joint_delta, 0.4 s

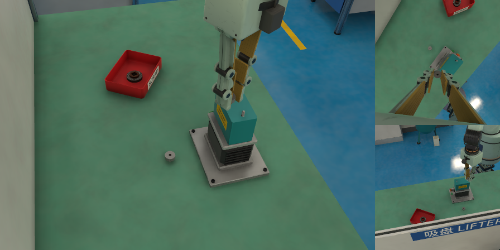R joints -43 29 115 1 35 -152, 525 458 245, 1 2 -100, 25 -97 -2, 24. Torso joints 166. Base. Camera 102 818 732, 58 -36 -73, -50 -87 3

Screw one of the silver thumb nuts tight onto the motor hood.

R515494535494482376494 B500500500
